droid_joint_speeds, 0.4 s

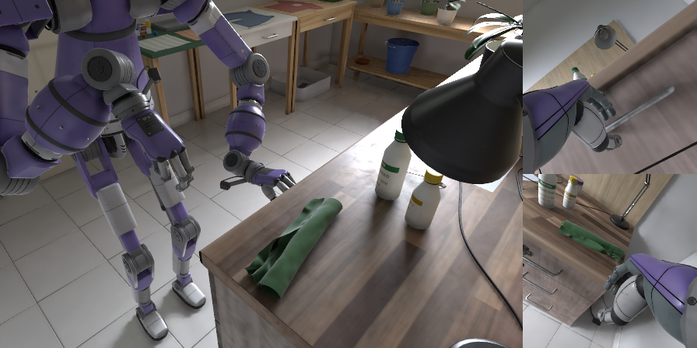R joints 43 28 -33 136 19 -106 48, 410 -101 266, -1 7 -100, 100 2 -1, 35, tips 15 22 125, 24 71 126, 6 72 125, -10 40 66. L joints 42 37 -84 79 -75 -68 134, 493 172 63, 82 0 -58, -58 0 -82, 35, tips 15 -22 124, 24 -71 125, 6 -72 125, -10 -40 66. Torso joints 489. Base. Camera 908 -379 675, -56 58 -59, 72 69 0

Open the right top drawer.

[0.00, 0.00, 0.00, 0.00, 0.00, 0.00, 0.00, 0.64, 0.000, 0.000, 0.000, 0.000, 0.000, 0.000, 0.000, 0.000, 0.000, 0.000, 0.000, 0.000, 0.01, -0.02, 0.00, -0.05, -0.01, 0.02, 0.03, 0.66, 0.000, -0.006, 0.000, 0.000, 0.007, 0.000, 0.000, 0.005, -0.001, 0.000, 0.000, 0.000, 0.000, 0.000, 0.000, 0.000]
